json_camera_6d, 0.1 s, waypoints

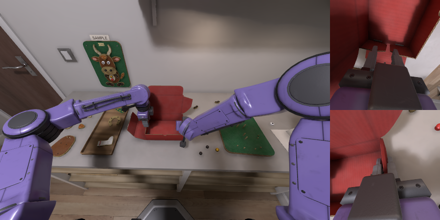R 104 82 660, 1 2 100, 100 2 -1, 16. L -104 66 631, 1 64 77, -3 77 -64, 40. Base. Head 0 45. Camera 563, 0 -71 -71
{"right": {"position": [0.104, 0.082, 0.660], "rotation": [0.020, -1.000, 0.017, 1.000, 0.020, -0.007], "gripper": 0.016}, "left": {"position": [-0.104, 0.066, 0.631], "rotation": [0.999, 0.019, -0.027, -0.032, 0.766, -0.642], "gripper": 0.040}, "base": [0.000, 0.000, 0.000], "head": [0.000, 0.786]}

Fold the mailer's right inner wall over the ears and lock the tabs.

{"right": {"position": [0.107, 0.084, 0.666], "rotation": [0.002, -1.000, 0.016, 0.999, 0.001, -0.039], "gripper": 0.011}, "left": {"position": [-0.105, 0.069, 0.637], "rotation": [0.999, 0.020, -0.026, -0.032, 0.764, -0.644], "gripper": 0.040}, "base": [0.000, 0.000, 0.001], "head": [0.005, 0.785]}
